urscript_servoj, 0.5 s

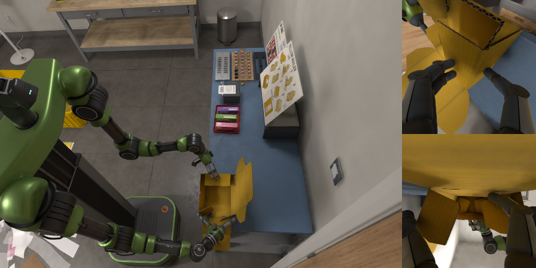R joints 4 8 68 -96 46 -30, 575 -52 831, 8 89 -44, -99 2 -13, 126, tips 0 -104 127, 12 42 148, -12 104 128. L joints 1 0 102 2 -83 -69, 564 138 882, 48 -62 -62, -5 69 -72, 51, tips 0 36 145, 12 -33 147, -12 -31 147. Torso joints 667. Base. Camera 620 -424 2155, -10 54 -83, 100 4 -9
servoj([0.0713, 0.1341, 1.1810, -1.6837, 0.8084, -0.5212]) # right
rq_move(0) # right
set_thumb([0.000, -0.104, 0.127]) # right
set_index([0.012, 0.042, 0.148]) # right
set_middle([-0.012, 0.104, 0.128]) # right
servoj([0.0178, 0.0053, 1.7839, 0.0367, -1.4515, -1.2069]) # left
rq_move(152) # left
set_thumb([0.000, 0.036, 0.145]) # left
set_index([0.012, -0.033, 0.147]) # left
set_middle([-0.012, -0.031, 0.147]) # left
set_torso([0.667])
set_base([0.000, 0.000, 0.0000])

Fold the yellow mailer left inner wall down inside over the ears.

servoj([0.0639, 0.1305, 1.1624, -1.6439, 0.7909, -0.5871]) # right
set_thumb([0.000, -0.104, 0.126]) # right
set_index([0.012, 0.042, 0.145]) # right
servoj([0.1303, 0.0154, 1.7204, 0.2697, -1.4314, -1.2812]) # left
rq_move(157) # left
set_thumb([0.000, 0.034, 0.145]) # left
set_index([0.012, -0.031, 0.146]) # left
set_middle([-0.012, -0.030, 0.147]) # left
set_base([0.000, 0.000, 0.0002])
